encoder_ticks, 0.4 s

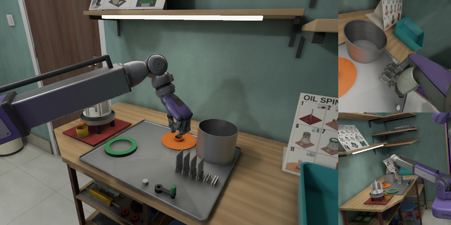R joints 27 105 258 -23 -87 54, 714 -405 152, 1 15 -99, 11 -98 -15, 12, tips 14 33 122, 21 60 122, 5 60 123, -9 31 78, -18 32 70. Torso joints 483. Base. Camera 193 -738 484, 75 53 -39, 59 -81 3
2359,3237,258,1792,1057,2667,12,14,33,122,21,60,122,5,60,123,-9,31,78,-18,32,70,483,0,0,2048

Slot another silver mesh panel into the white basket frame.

2423,3214,298,1802,1089,2625,11,14,34,122,21,60,123,5,61,123,-9,31,79,-18,32,71,483,0,0,2048
